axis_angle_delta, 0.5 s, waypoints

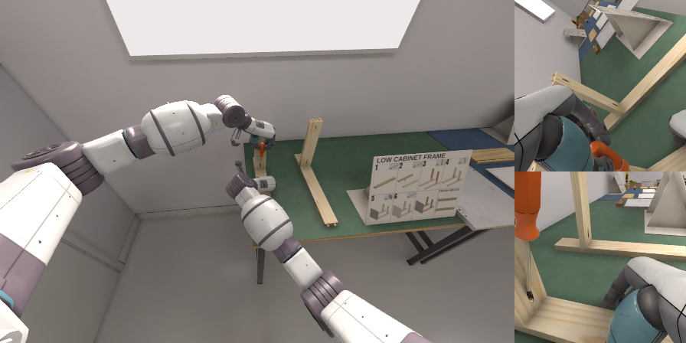R 723 -5 820, 53 9 -84, 15 -99 -1, 34, tips 21 20 153, 21 94 154, 9 56 79. L 773 7 1034, 38 4 -93, -24 97 -5, 11, tips 24 -42 153, 35 -77 155, 9 -69 153. Base. Head 2 46. Camera 125 3 1538, 70 3 -72, 4 -100 0

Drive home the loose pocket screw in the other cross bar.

right position: 0.0 -0.1 0.0; rotation: -0.58 0.57 0.58 0.9; gripper: 1.8; thumb: 0.2 2.9 -0.6; index: 0.5 -2.9 -0.6; middle: 0.0 0.0 0.0
left position: 0.4 0.0 -1.0; rotation: 0.41 0.11 -0.91 5.1; gripper: 0.0; thumb: 0.2 -2.6 -0.9; index: -0.4 2.0 -0.8; middle: 0.0 0.8 -0.4
base: 0.0 0.0 0.0
